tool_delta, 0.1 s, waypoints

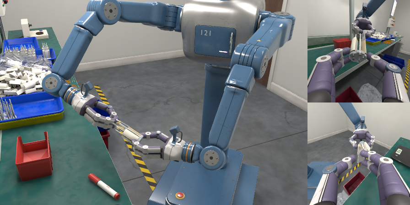R -136 516 849, 85 37 -37, -37 -6 -93, 8, tips 0 -14 145, 12 11 147, -12 11 147. L -45 557 794, -92 0 39, 39 0 92, 35, tips 0 26 145, 12 -27 147, -12 -25 147. Camera 668, 0 47 88, 100 0 0

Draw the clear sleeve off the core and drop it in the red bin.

R502500467500499500492t500504499i500496499m500497499 L500499500500500500485t500493498i500506499m500505499
